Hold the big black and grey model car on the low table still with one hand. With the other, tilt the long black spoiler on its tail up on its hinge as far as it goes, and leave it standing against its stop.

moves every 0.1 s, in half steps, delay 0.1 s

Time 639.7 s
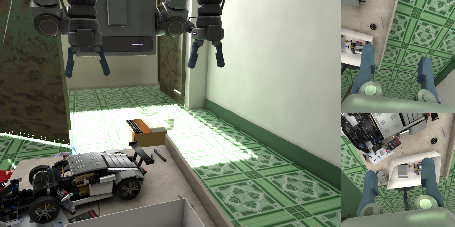C517 R453524408500600500595500532072e414438451 L527521429500600500595500532072e515436486

hold
hold
hold
hold
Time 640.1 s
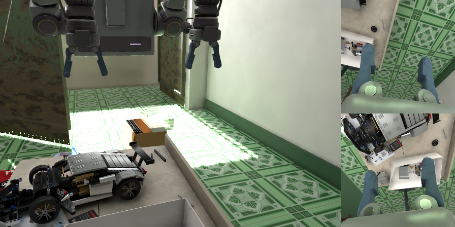C517 R451525410500600500595500532072e414438451 L525522430500600500595500532072e514436486

hold
hold
hold
hold
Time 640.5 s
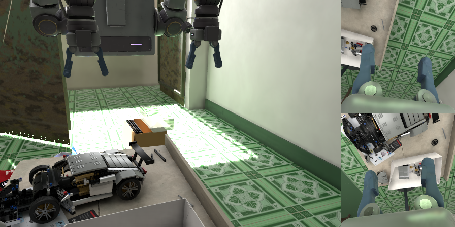C517 R451525410500600500595500532072e414438451 L525522430500600500595500532072e514436486

hold
hold
hold
R494512500500486500460 L490512506499500506460
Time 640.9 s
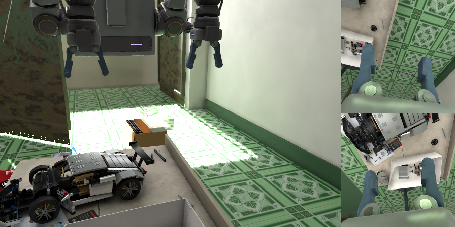C517 R451525409500600500595500532072e414438451 L526522430500600500595500532072e514436486

R488524499500472500460 L483526510495498513460
R480542499500458500460 L470546519490496522460
R473552501500452500460 L461560525489496528500
R468560502500450502465 L455568530488496532460
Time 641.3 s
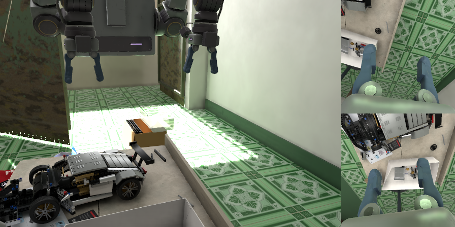C517 R449529409500600500588500547054e415438450 L522526432493600497594508533064e517436487

R467562500500448500500 L453570531485496533464
R467564500502448500500 L453568531485494535500
R467564500500448500500 L453568531485494535500
R467564500500450502500 L453568531485494535500
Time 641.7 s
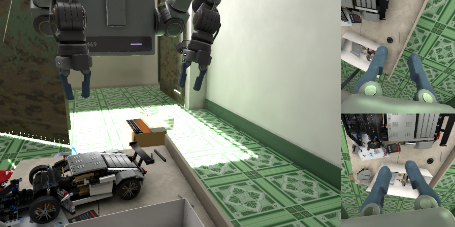C517 R444539409500600501571500571023e416441447 L515538437474596488590528534029e527440487

R467562500500450502500 L453570531485496533500
R467562500500450502500 L453570531485496533500
R467562500500448500500 L455568530487496534500
R467562500500448500500 L455568530487496534500
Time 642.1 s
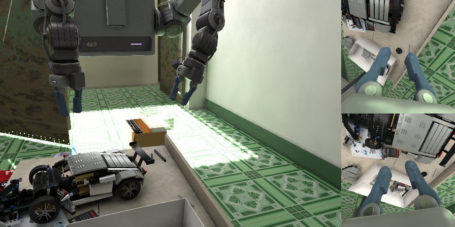C517 R438550409499600500548500588023e418446444 L507550442457588480582548533024e537448486

R465562499500448500500 L455568532487494534500
R467564500500448500500 L455570532485494533500
R467564500500448502500 L455570532485494535500
R467564500500450502500 L457570532485496535500
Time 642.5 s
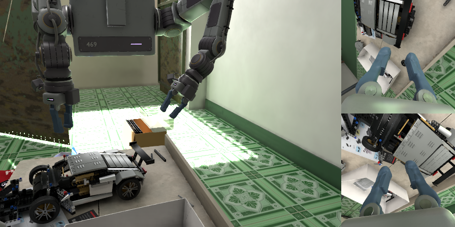C517 R433561409499600500519500598023e420452439 L499561447441576472570565531024e546462483

R467562500500450502500 L457568532485496535500
R467562500500450500500 L457568532485496533500
R467562500500448500500 L457568532485496533500
R467560500500448500500 L459566531486496532500
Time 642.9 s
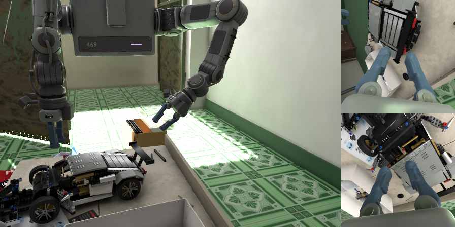C517 R428571409498600500490500600023e422459435 L491572452429561465555580526024e553482482

R471554499500448500500 L464560528486496530500
R477544500500452502500 L469548523490496524500
R484532500500458502500 L477536517491498518500
R490520499500472500500 L487522511
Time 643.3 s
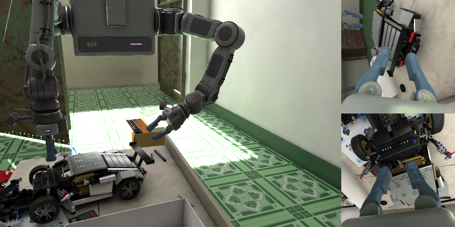C517 R423580409498600500462499592023e423467432 L485582456421546459541589522024e553501484

L494512507497500505500
R498504500500494500500 L498504501
R500500500
hold
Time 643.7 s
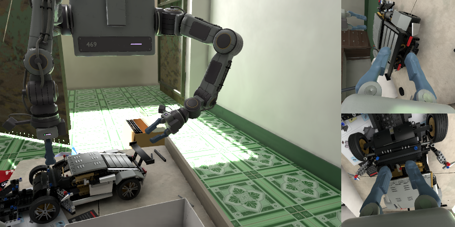C517 R422582409498600499453499588023e424469432 L484584457420542458537591520024e552507485

hold
R500518498 L488506491
R503536497499502498500 L473514483499500498500
R501552496 L455524472
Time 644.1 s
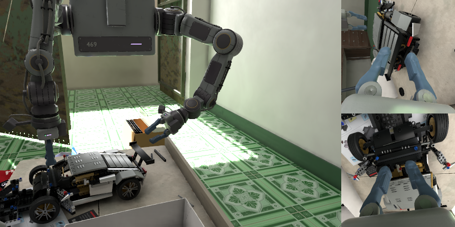C517 R422583409498600499453499588023e424470432 L483584456420542458537591520024e552507485

R499556498 L444530469
R498548500 L443530471
R498536500 L453526476
R500524500 L465518483
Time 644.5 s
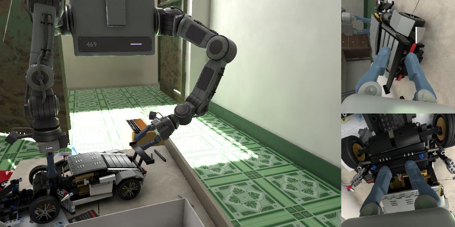C517 R422591408498600499454500589023e423478429 L475589451420543458538590519024e546512481

R502518500 L477512486500500500476
L485508492
R500508500 L491506496
hold
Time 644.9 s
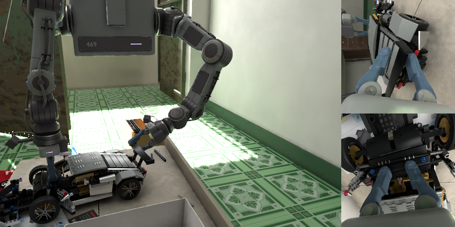C517 R422594408498600499454500589024e423481429 L471591449420543458538591519020e542515479

hold
L502500500
hold
hold
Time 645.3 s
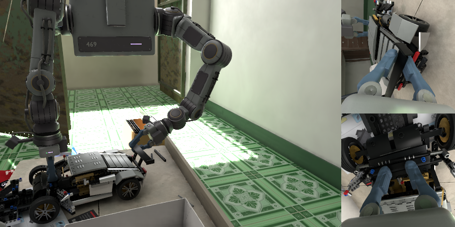C517 R422594408499600499454500589024e423481429 L470591449420542458538591519003e542516479

hold
hold
L502502500504500491500
L502502500509500482500
